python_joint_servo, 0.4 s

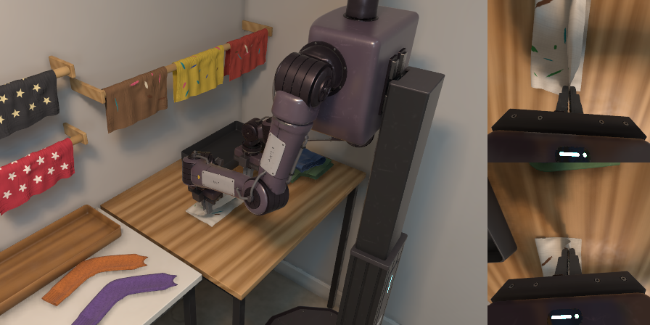R joints -5 -5 -14 84 11 -77 96, 419 -101 856, 4 7 -100, -100 6 -4, 2. L joints 6 9 -14 76 -53 -66 -28, 431 115 855, 3 -17 -99, -100 6 -4, 3. Torso joints 944. Base. Camera -330 1049 1822, 47 -70 -54, -82 -57 3
right.servo_j([-0.081, -0.089, -0.242, 1.461, 0.186, -1.339, 1.684])
right.gripper.move(0.002)
left.servo_j([0.103, 0.160, -0.250, 1.328, -0.932, -1.152, -0.487])
left.gripper.move(0.003)
torso.move(0.944)
base.move(0.000, 0.000, 0.000)

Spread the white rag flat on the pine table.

right.servo_j([-0.066, -0.097, -0.241, 1.394, 0.187, -1.311, 1.686])
right.gripper.move(0.000)
left.servo_j([0.116, 0.164, -0.264, 1.262, -0.909, -1.114, -0.510])
left.gripper.move(0.006)
